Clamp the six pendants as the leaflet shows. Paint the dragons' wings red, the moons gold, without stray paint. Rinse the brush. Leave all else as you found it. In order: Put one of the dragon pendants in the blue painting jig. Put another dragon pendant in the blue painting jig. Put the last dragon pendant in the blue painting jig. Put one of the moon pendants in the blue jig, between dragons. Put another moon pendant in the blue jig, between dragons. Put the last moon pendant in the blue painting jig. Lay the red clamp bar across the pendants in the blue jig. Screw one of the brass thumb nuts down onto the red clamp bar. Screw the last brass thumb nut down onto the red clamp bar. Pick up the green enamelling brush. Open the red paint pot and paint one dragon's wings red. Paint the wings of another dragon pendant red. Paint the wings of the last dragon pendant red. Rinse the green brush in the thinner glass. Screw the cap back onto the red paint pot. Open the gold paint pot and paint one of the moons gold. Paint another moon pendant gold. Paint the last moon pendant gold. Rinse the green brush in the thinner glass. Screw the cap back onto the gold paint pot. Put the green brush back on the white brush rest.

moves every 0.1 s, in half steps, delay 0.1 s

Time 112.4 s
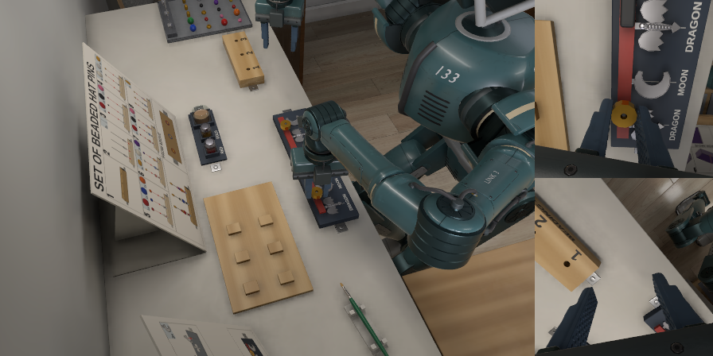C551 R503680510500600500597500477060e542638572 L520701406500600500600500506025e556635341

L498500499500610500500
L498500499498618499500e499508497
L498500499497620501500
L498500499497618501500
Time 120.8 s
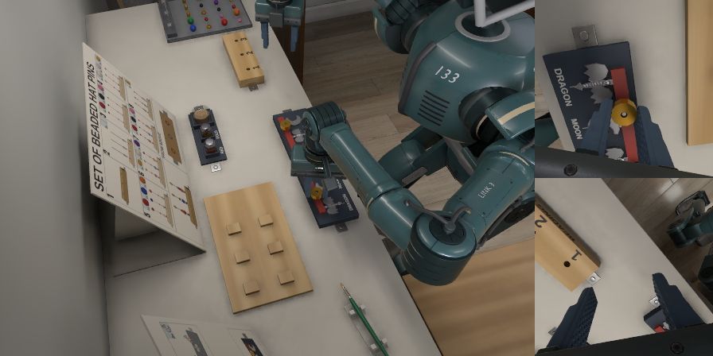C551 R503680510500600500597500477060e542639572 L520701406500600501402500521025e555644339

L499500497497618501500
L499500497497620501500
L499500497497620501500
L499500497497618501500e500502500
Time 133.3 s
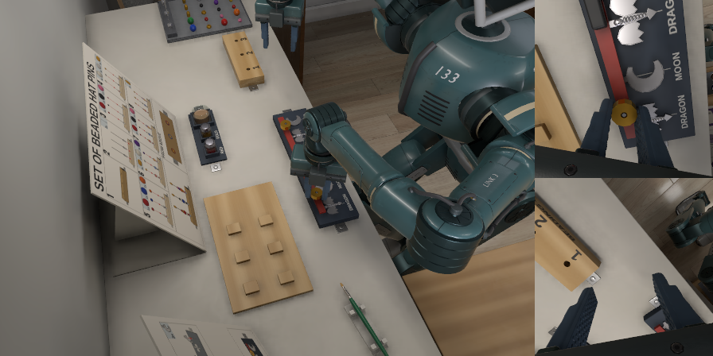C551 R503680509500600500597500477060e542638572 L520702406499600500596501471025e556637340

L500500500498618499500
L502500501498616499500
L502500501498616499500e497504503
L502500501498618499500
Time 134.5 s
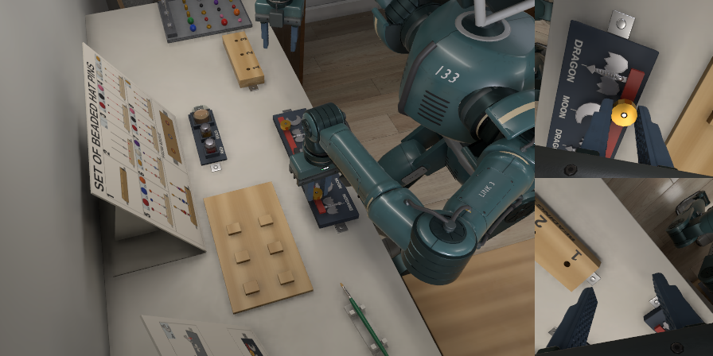C551 R503680510500600500597500477060e542638572 L520702406500600501404501471025e555644339

L501500496497556501500e499496502
L499500496497554501500
L499500497497554503500
L499500497497552503500
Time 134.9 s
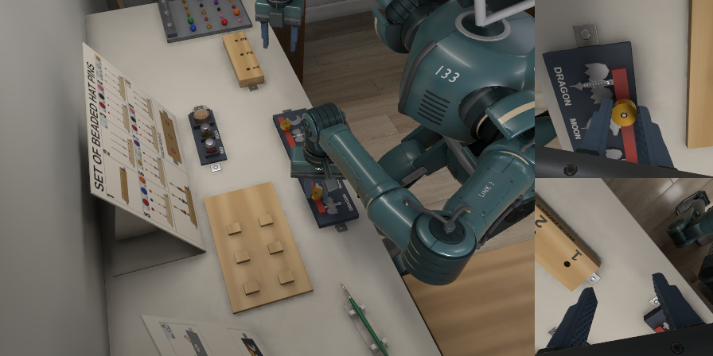C551 R503680510500600500597500477060e542638572 L520702406501600501401501513025e555644339

L499500497497552501500
L499500497497554501500
L499500497499554502500
L499500497499552502500
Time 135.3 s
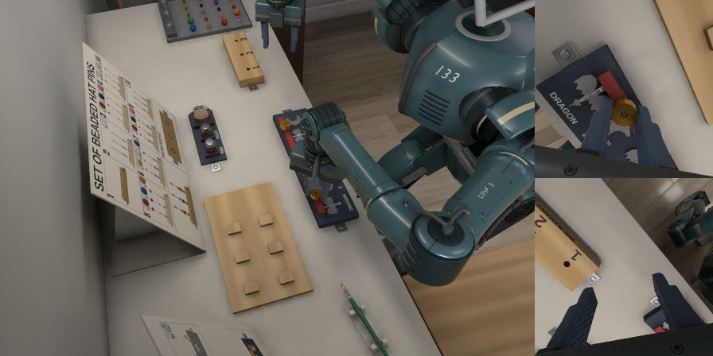C551 R503680510500600500597500477060e542638572 L520702406500600500413500549025e555645340

L499500497499542502500
L499500497499530502500
L499500497499522502500
L499500497499520502500
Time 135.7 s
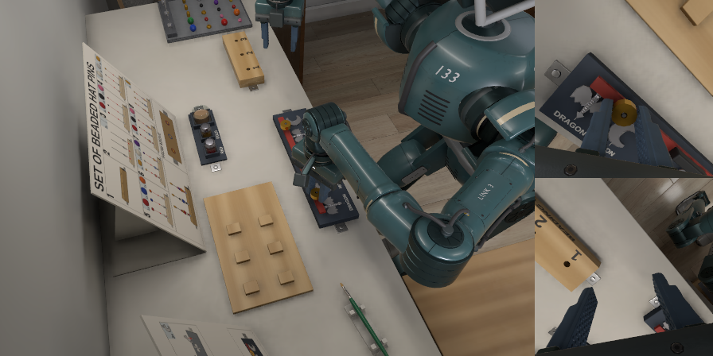C551 R503680510500600500597500477060e542638572 L520702406500600500428500570025e555646339

L499500497499518502500
L499500497498518499500
L499500497498514499500
hold
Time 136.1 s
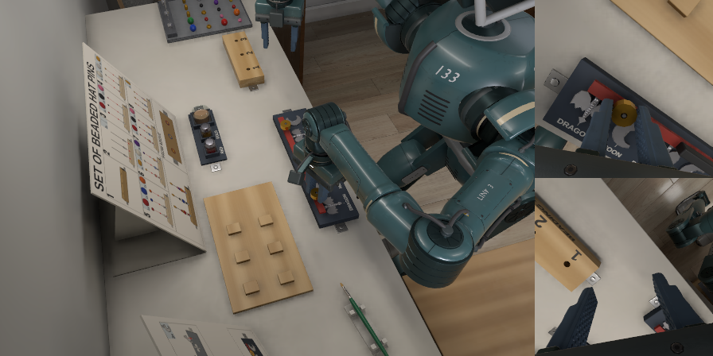C551 R503680510500600500597500477060e542638572 L520702406500600500437500578025e555646339

hold
L501500498499502502510
hold
hold
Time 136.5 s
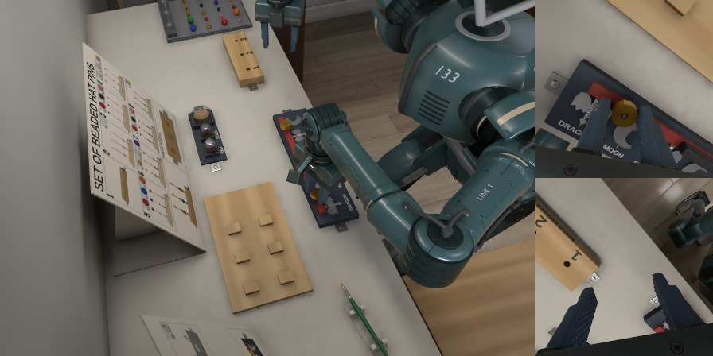C551 R503680510500600500597500477060e542638572 L520702406500600500438500579033e555646339

L497500501500500500500
L498498499
L504470489503494497500e514482490
L510436474507484492500e527470481
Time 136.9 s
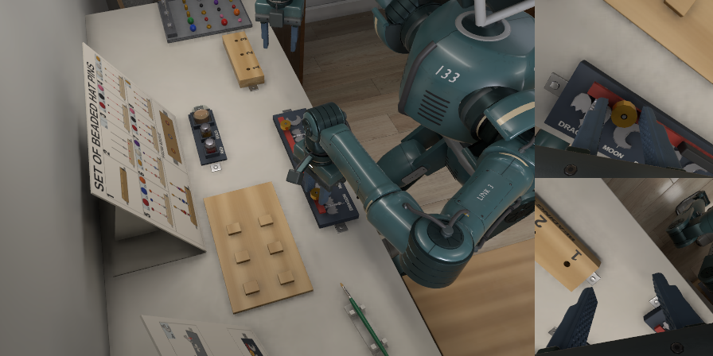C551 R503680510500600500597500477060e542638572 L520701405500600500438500579034e555646339

L519440447516468484500e556486455
L527468420526452477497e585512434
L530488405533444475500
L530490403535442475500
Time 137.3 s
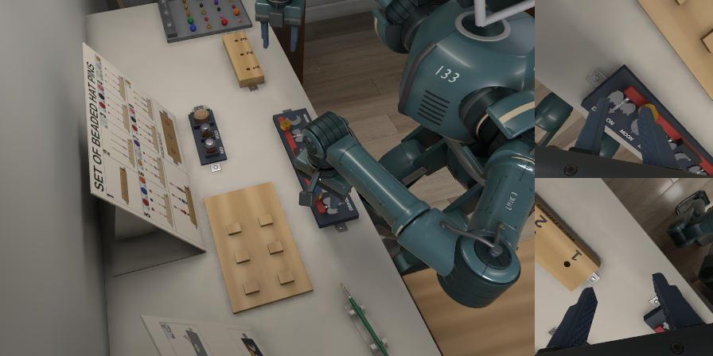C551 R503680509500600500597500477060e542638572 L525691393510598516419499559031e566644331

L527490406536442480500
L523488405538442485500
L522488404541444490500
L520488403542444494497
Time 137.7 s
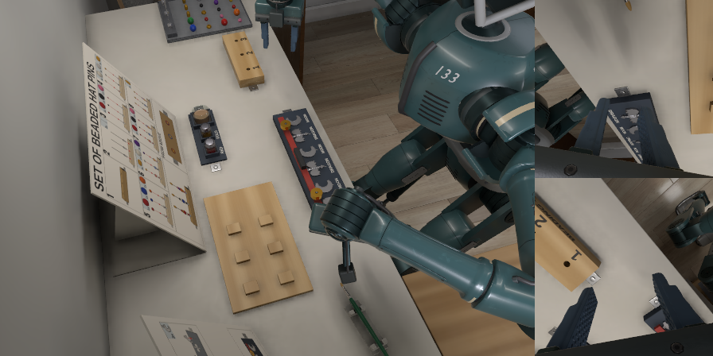C551 R503680510500600500597500477060e542638572 L530688372509588547402499520031e591650319

L517486405540442498500
L518486403539442502500
L515492404537446507500
L512502409534450511500
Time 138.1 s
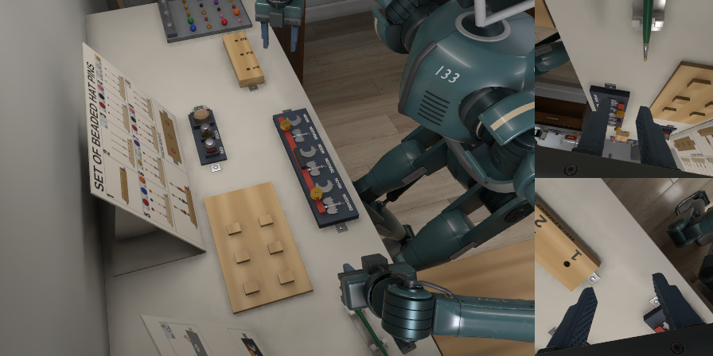C551 R503680510500600500597500477060e542638572 L534685352483569570403499477028e615653318

L507528437525464508500
L503554471511484504500
L499548496
hold
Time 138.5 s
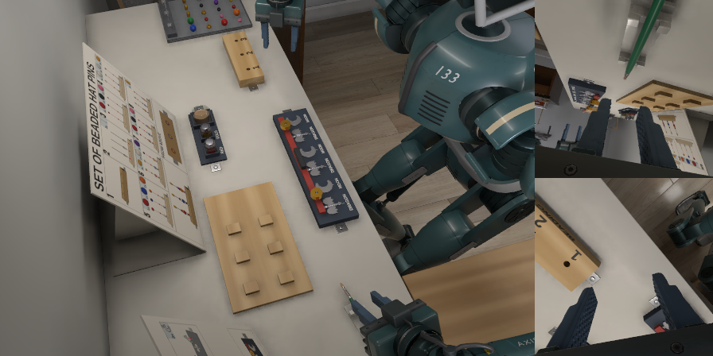C551 R503680510500600500597500477060e542638572 L536693341465557574410500457028e627654320

hold
L500500500
L500502500500500500494
L501522498
L503548497500498500500
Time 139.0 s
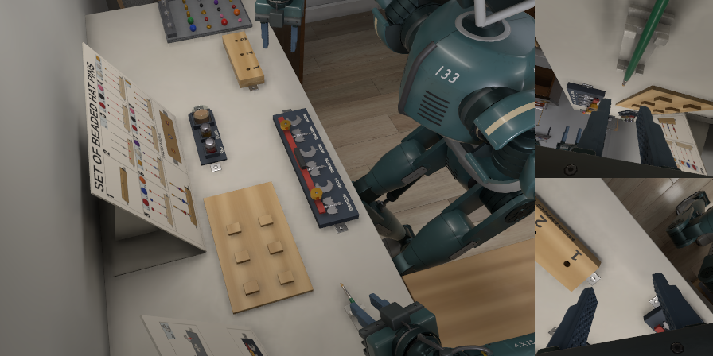C551 R503680510500600500597500477060e542638572 L536694341465557574410500457028e627654320

L503558497
L503550499
L500532500
hold
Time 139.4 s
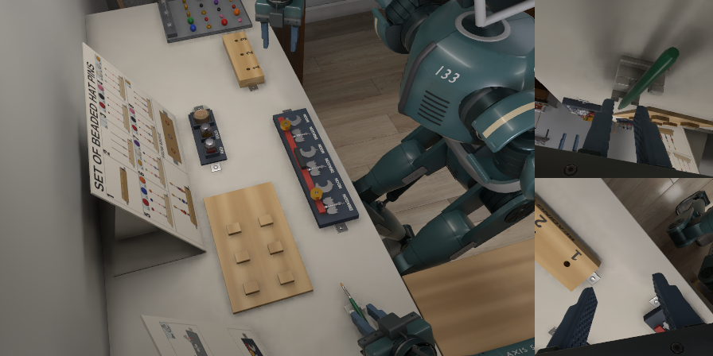C551 R503680509500600500597500477060e542638572 L536704340464557574410500457022e626654319

L500502500
L500500500500500500489
hold
hold
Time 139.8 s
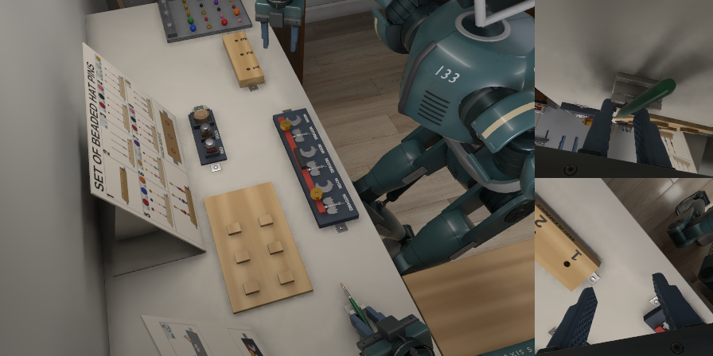C551 R503680510500600500597500477060e542638572 L536706340464557574410500456022e625654319

hold
L500500500500500500489
hold
hold
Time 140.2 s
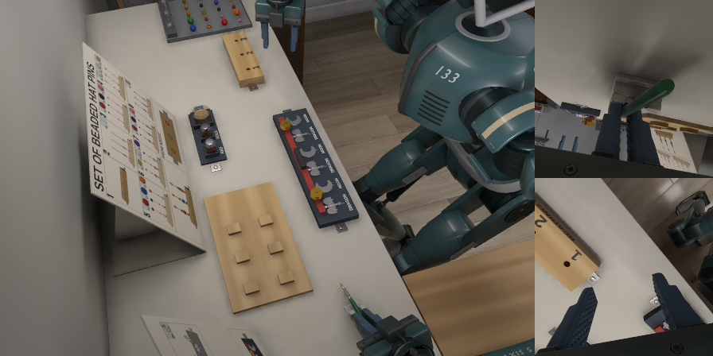C551 R503680510500600500597500477060e542638572 L536706340464557574410500456008e625654319

hold
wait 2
R482500465500494500500 L500464500
R463500430500488500500 L500426500
R455500415500486500500 L501410498
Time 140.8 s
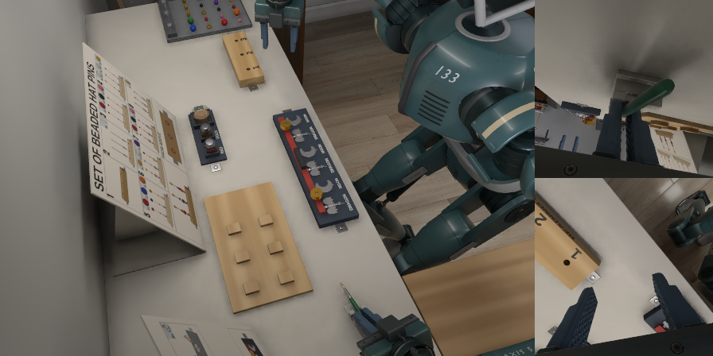C551 R502680507500600500598500479060e539637570 L536703340464557574410500457007e626654319

R457500415500486500500 L502418501
R457500415500486500500 L499448502
R460500419500486500500e449472430
R474500448e472480456 L500498500
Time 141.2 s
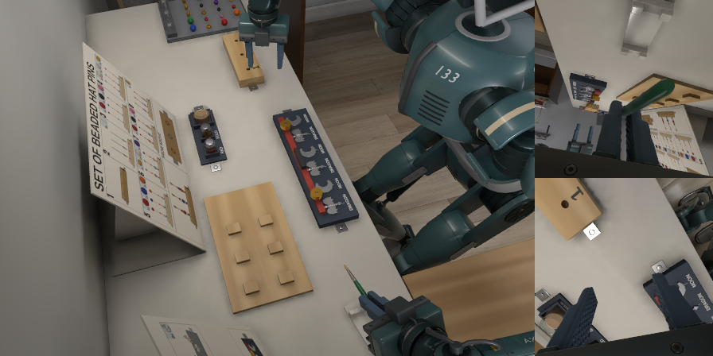C551 R492680489500600501599500489060e525629555 L536687340464557574410499456007e628653320

hold
R498500499497500501500
hold
R500500500
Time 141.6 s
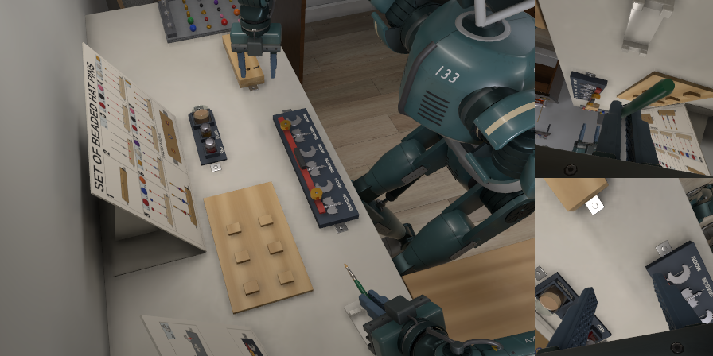C551 R489680483500600500600500493060e522627549 L536687340464557574410500457007e628653320

B500498502
B499495505
B497490509
B496486513
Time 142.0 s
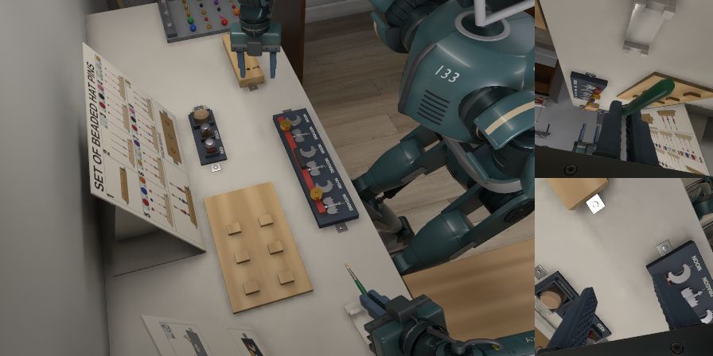C551 R489680483500600500600500493060e521627550 L537687341464557574410500456007e629653321

B496482517
B496479521
B495475524
L500500500 B494472527
